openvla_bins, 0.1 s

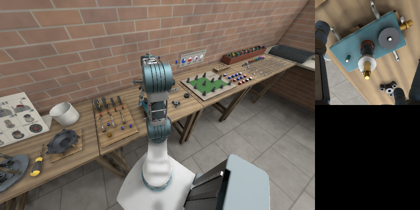R -57 -58 791, 0 69 72, 73 -49 47, 160, tips 0 -93 158, 122 0 139, 0 93 158, -122 0 140. Base. Head -54 46. Camera 1557, 0 -69 -72

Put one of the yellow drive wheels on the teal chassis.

128 121 121 128 128 128 255 128 128 128 128 128 128 128 128 128 128 128 128 128 128 128 128 128
